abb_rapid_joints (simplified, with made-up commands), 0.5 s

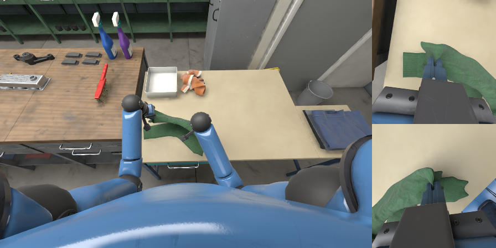R joints -27 -2 125 -16 -109 69, 426 -102 918, 31 -13 -94, -73 -67 -15, 4. L joints -5 8 113 6 -101 12, 527 157 917, 32 -13 -94, 6 -99 16, 4. Torso joints 688. Base. Camera 95 -4 1596, 48 -3 -88, -6 -100 0
T_ROB_R: MoveAbsJ [-27.1,-2.1,124.8,-15.5,-108.8,69.3], v10, fine, tool0;
T_ROB_R: g_MoveTo 4.1;
T_ROB_L: MoveAbsJ [-4.6,7.7,112.9,6.0,-101.3,11.7], v10, fine, tool0;
T_ROB_L: g_MoveTo 3.9;
Set_torso [688.0];
Set_base [0.0,0.0,0.0];

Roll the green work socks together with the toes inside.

T_ROB_R: MoveAbsJ [-27.5,-5.0,120.8,-9.7,-107.4,72.4], v150, fine, tool0;
T_ROB_R: g_MoveTo 6.0;
T_ROB_L: MoveAbsJ [-4.5,5.0,109.3,3.7,-102.1,11.8], v150, fine, tool0;
T_ROB_L: g_MoveTo 5.7;
Set_base [0.1,0.0,0.0];
